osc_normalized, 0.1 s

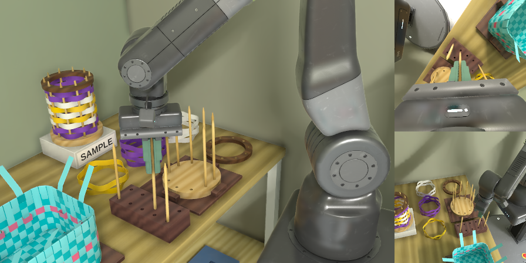R 395 80 154, 3 2 -100, 82 57 4, 5. Camera -23 680 613, 41 -78 -47, -89 -45 -4

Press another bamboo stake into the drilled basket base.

[0.033, -0.096, 0.017, -0.009, 0.000, 0.001, 1.00]
